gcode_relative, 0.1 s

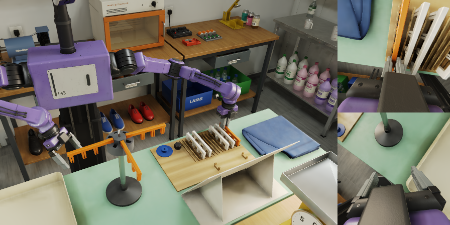R 391 -61 130, 35 44 -83, 78 -62 -1, 94. L 314 694 52, 0 0 -100, 13 -99 0, 13. Base. Camera 1311 -13 1006, -74 29 -60, 34 94 3

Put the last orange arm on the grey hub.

T2 G91 G1 X0.0 Y0.0 Z0.0 A0.0 B0.0 C0.0 S0.0
